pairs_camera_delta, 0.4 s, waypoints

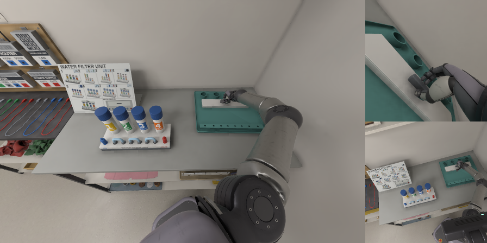R 297 -144 841, 1 44 90, 1 -90 44, 23, tips 13 22 105, 20 57 106, 5 57 106, -8 34 55. Base. Head -31 52. Camera 613, 0 -62 -79

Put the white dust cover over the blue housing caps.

position x=+0 y=+0 z=+0 grip=-23 thumb thumb_x=+0 thumb_y=+7 thumb_z=+0 index index_x=+0 index_y=-10 index_z=+0 middle middle_x=+0 middle_y=-10 middle_z=+0 ring ring_x=+0 ring_y=+0 ring_z=+0 | base forward=+0 left=+0 turn_left=+0.0 | head pan=-0.3 tilt=+0.0
